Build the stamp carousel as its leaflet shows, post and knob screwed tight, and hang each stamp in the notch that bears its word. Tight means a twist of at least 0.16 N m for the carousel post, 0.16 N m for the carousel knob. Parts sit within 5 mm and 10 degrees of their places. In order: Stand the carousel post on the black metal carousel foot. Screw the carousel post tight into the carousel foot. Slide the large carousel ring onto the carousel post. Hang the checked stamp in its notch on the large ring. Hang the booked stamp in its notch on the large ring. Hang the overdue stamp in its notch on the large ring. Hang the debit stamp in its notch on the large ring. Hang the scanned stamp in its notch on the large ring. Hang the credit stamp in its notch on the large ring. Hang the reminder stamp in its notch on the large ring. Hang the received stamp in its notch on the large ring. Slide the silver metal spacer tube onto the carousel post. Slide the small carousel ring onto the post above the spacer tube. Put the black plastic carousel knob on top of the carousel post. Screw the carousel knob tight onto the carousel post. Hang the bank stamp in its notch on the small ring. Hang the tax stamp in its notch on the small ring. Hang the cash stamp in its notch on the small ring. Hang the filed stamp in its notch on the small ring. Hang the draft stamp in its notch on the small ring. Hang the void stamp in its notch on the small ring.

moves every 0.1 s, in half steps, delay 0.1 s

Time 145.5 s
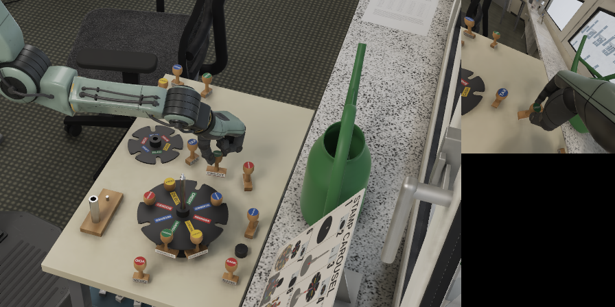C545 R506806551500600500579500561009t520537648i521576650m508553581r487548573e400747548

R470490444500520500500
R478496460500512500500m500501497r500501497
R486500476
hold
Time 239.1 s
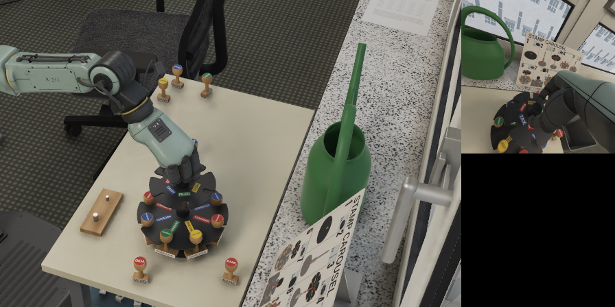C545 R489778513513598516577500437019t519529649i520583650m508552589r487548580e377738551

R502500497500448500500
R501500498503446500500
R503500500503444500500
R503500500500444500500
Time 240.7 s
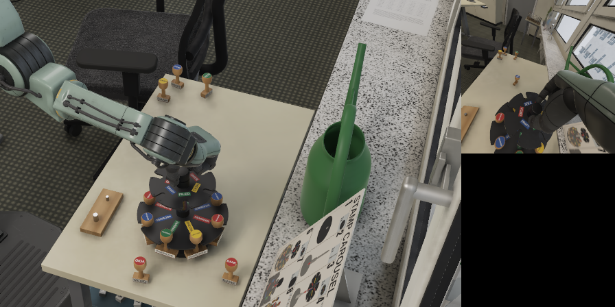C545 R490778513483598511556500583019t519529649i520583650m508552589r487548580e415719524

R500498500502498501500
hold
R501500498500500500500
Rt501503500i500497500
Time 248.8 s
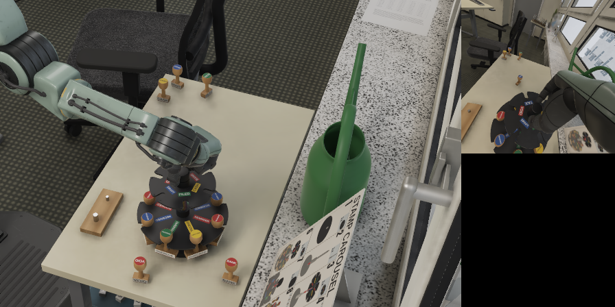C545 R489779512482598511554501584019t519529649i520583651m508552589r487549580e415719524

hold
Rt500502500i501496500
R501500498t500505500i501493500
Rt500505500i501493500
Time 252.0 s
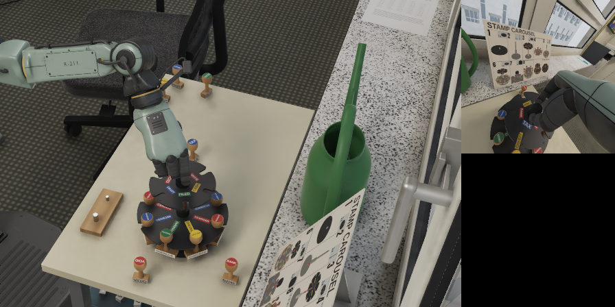C545 R489779512521598504521500402012t519534648i521576650m508554576r487552567e383738554

R499496502502534501500
R499496502502532501500
R499496502499528502500
R499496502499526502500
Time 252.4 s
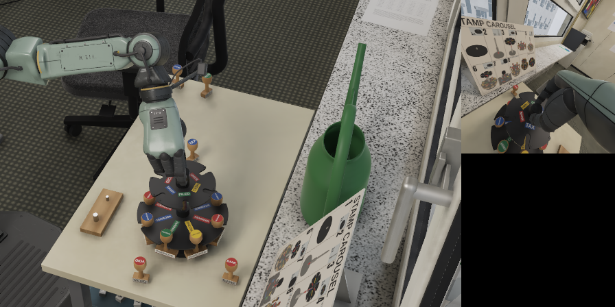C545 R489779512521598499496500400012t517534648i521576650m508554576r487552567e389736554

R499496502500526500500t506520494
R499496502502526501500
R499498502502524501500
R499496502500522500500
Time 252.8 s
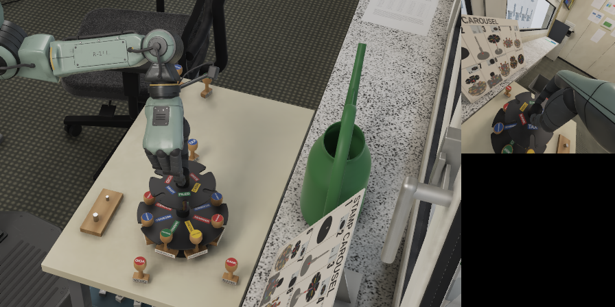C545 R489779513521598495477500403011t516534648i521576650m508554576r487552567e395734554

R499496502500522500500
R499496502499520502500t509520495i503480493
R499496502499516502500
R497496500502514501500
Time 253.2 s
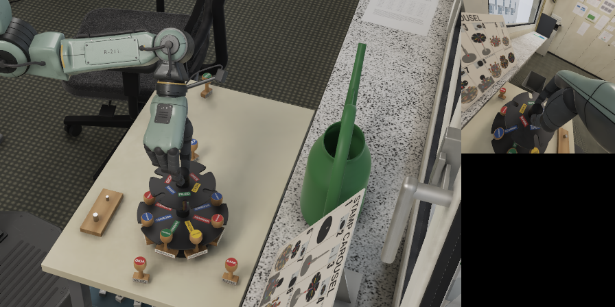C545 R489779513520598492464499407011t515534648i521576650m508554576r487552567e400733554

R497496500502512501500
R499496502500510500500
R498496503500508500500t511520494
hold
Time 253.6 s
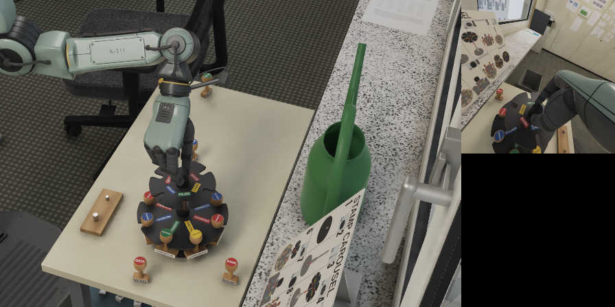C545 R489779513519598491458500409011t515534648i521576650m508554576r487552567e402732554

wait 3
Rt512520495i503481494
hold
hold
Rt506510498i501490497
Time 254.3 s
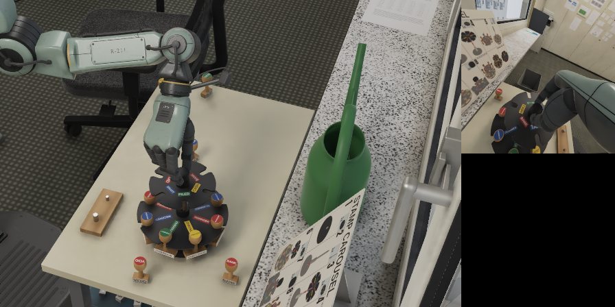C545 R489779513519598491457500410012t517534648i522576651m508554576r487552567e402732554

Rt499500500i499500500
Rt499499500
Ri499500500
Rt501499499i500500499
R498496499
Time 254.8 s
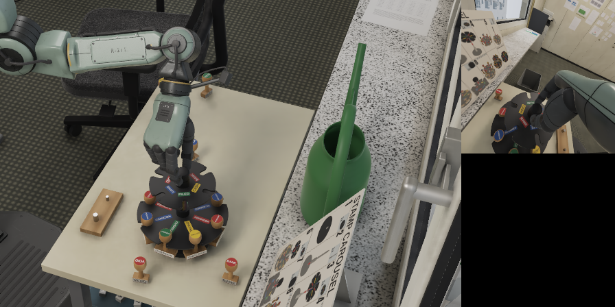C545 R489778513519598491457500410015t516532648i521579651m508554576r487552567e402732554

R500482500t501495500i500504499m500500501r500500501
R501470498t502491500i499509499m500499506r500498506
R511474493502498501500t502491501i498510500m500498509r500497508
R524486483500490503500t502496501i499506500m500498509r500497508
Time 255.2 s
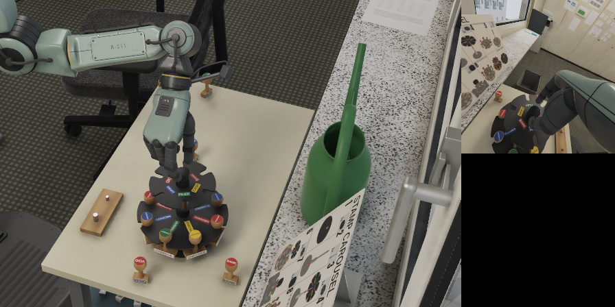C545 R490773512519598492457500410026t518524648i520587650m508553581r487550573e404731554

R548498461502474507500m500500507r500499506
R570508443504456511500t501501500m500501505r500500504
R573522433503448515500i500499500m500500503
R568536429502444514500m500500502
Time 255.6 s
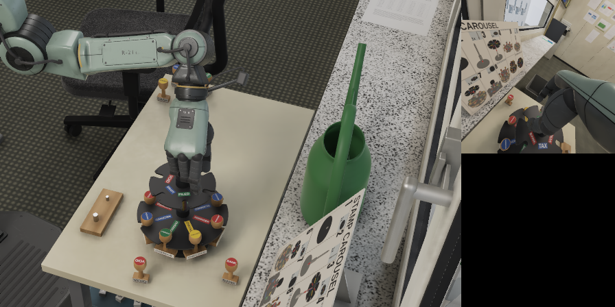C545 R503776501511599499485500401028t519524649i520589650m508552589r487549579e413726548

R560546423500442513500r500500501
R550552423497444513500
R540546432497460508500
R529536447498478503500
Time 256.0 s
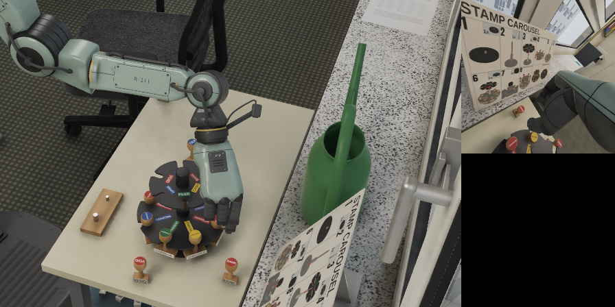C545 R514786485500600501524501403027t519524649i520588650m508552590r487549580e421720539

R515526468497490500500
R506518489
R500510500500500497500
hold
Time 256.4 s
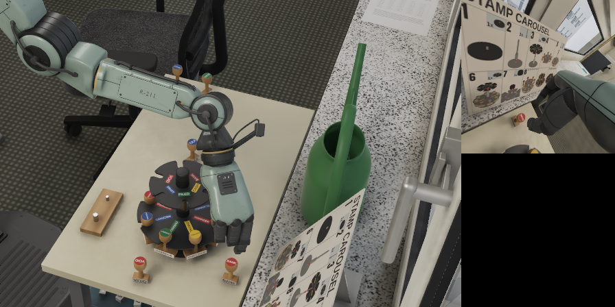C545 R516791481499600500528501404027t519524649i520588650m508552590r487549580e424717536

hold
hold
R500502500
R500510500e500510500
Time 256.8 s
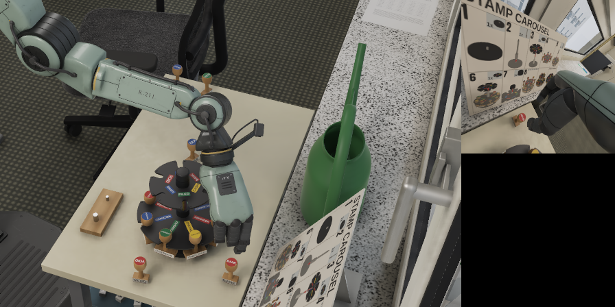C545 R516791481500600500528501404027t519524649i520588650m508552590r487549580e424717536

R500526500e500528500
R500542500e500540500
R500548500e500542500
R500548500e500540500
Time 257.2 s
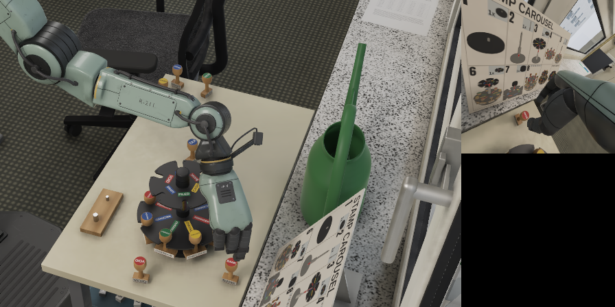C545 R516799481500600500528501404027t519524649i520588650m508552590r487549580e424725536

R500542500e500540500
R500528500e497542500
Re497526500
R500502500
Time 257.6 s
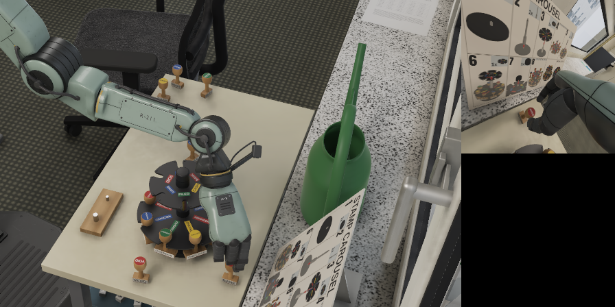C545 R516806481500600500528500404027t519524649i520588650m508552590r487549580e423733536

hold
hold
hold
R500508500t500501500i500499500
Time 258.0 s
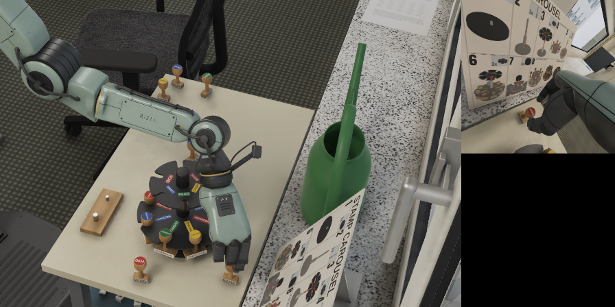C545 R516806481500600500528500404027t519524649i520588650m508552590r487549580e424732536

R500518500t500505500i500495500
R500528500t500508500i500492500
R500532500498498499500t500511500i501490500
R500526500t500511500i501489500
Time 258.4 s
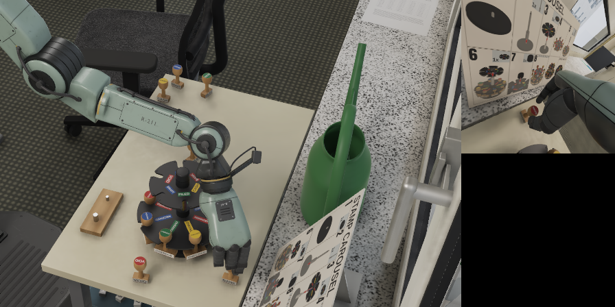C545 R516811481500600500529500404016t519532649i520581650m508552590r487549580e425731536

R500516500t500510500i501490500
R500506500t500501499i500497499m500500499r500500499
Rt501505498i501494498m500500497r500500497
R499492502t501508497i501492497m500499496r500500496
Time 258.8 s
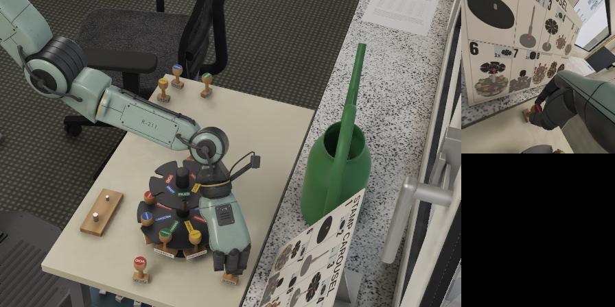C545 R516813481500600500529500404010t519535649i521576650m508552589r487549578e426730536

R500478503500498500500i501493498m500500496
R502466514500488500500t501509498i501491498m500500496r500500497
R501460524500476500500m500500496r500500497
R502460527500464500500m500500496r500500497
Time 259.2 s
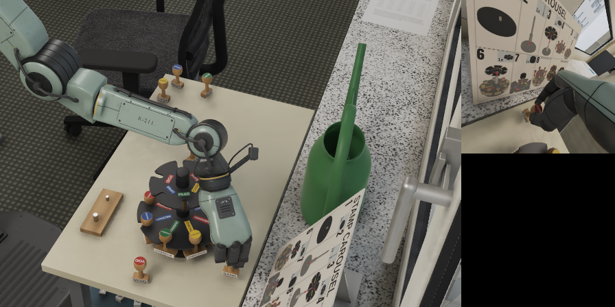C545 R517806484500600500538500407009t519536648i521575650m508552583r487549574e421735538

R501466524500452500500m500500496r500501497
R501472521500448500500m500500496r500501497
R502474520500446500500
R502474520502446501500m500501497r500501497
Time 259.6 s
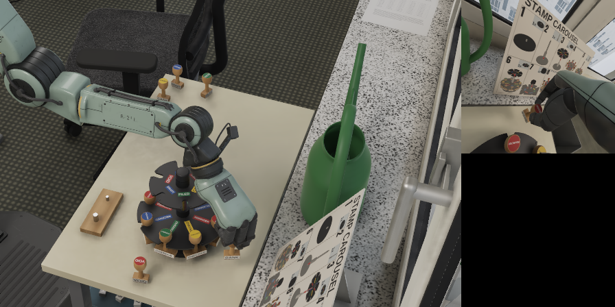C545 R517800489500600499570499429009t519536648i521575650m509552578r487550570e412740539

R500472520503448500500
R501472521501448498500
R501474521501446498500m500501499r500501499
R500474523503444500500
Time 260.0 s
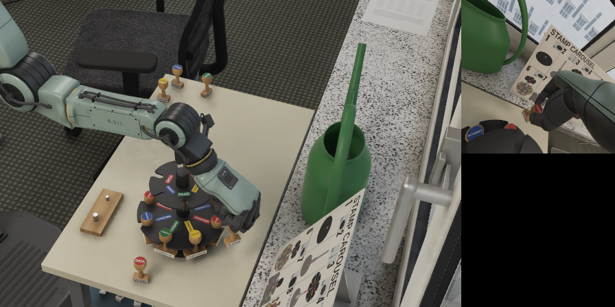C545 R517793494500600499593499463009t519536648i521575650m509554576r487551568e409741537

R500472523502444501500
R501472524502444501500
R499474524503442500500
R497474526503442500500
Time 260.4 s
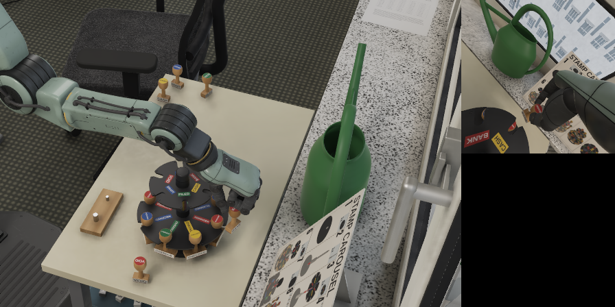C545 R517787500501600499600499506010t519536648i521575650m509554576r487551568e411739532

R497474526502444501500
R496476528502444501500
R495478529502442501500
R494482531503442502500
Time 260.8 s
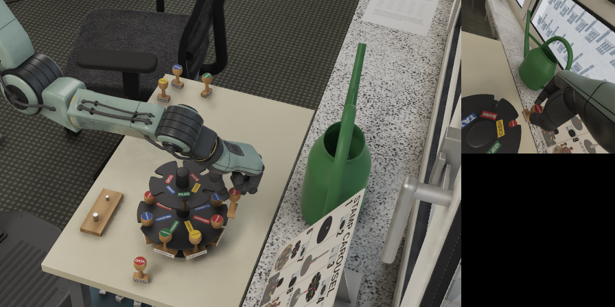C545 R516782506501600499587500549010t519536648i521575650m509554576r487551568e416735528

R493484532503442502500
R490488533502442501500
R486492534502444501500
R483498535502444501500
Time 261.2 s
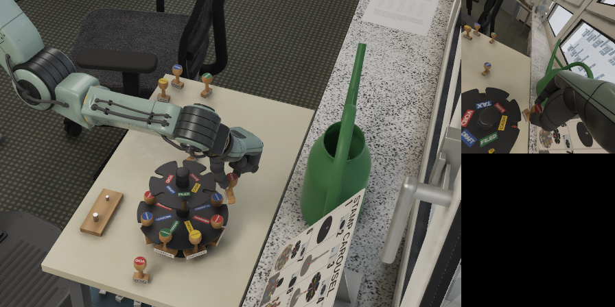C545 R514779513501600500558500582010t519536648i521575650m509554576r487551568e424729525

R482504536500444503500
R477504543500454503500
R473504547502468501500
R475502539502484501500
